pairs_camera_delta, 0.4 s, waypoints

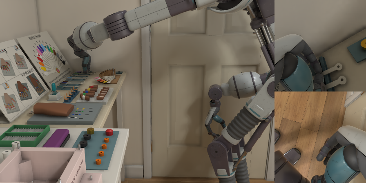R 499 250 1807, 60 80 -2, -71 54 46, 37, tips 21 29 153, 30 87 155, 6 87 154. L -315 -118 1907, 2 95 31, -1 31 -95, 0, tips 24 -46 133, 28 -69 135, 9 -54 90. Base. Camera 1204, -2 -96 -28

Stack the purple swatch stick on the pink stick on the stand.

R: grip=-1 thumb thumb_x=+0 thumb_y=+0 thumb_z=+0 index index_x=+0 index_y=+0 index_z=-1 middle middle_x=+0 middle_y=+0 middle_z=+0 | L: position x=+0 y=-5 z=-1 grip=+1 thumb thumb_x=+0 thumb_y=-2 thumb_z=-1 index index_x=+0 index_y=+1 index_z=-1 middle middle_x=+0 middle_y=+0 middle_z=-4 | base forward=+0 left=+0 turn_left=+0.0
